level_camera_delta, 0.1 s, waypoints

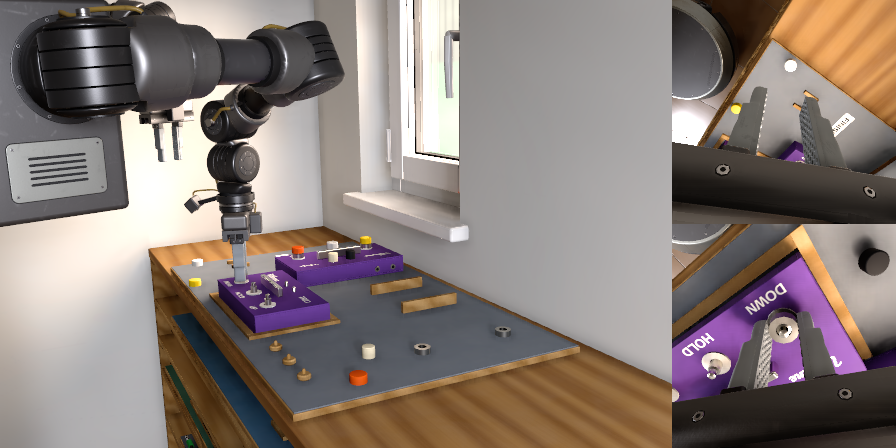R -193 354 1269, 0 100 0, -5 0 100, 24. L -375 157 1547, 0 100 0, 69 0 73, 30. Base. Camera 420, -1 21 98, 100 4 0

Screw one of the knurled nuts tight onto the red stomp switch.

R500501501500554500477 L500500500500499500500 B500500499
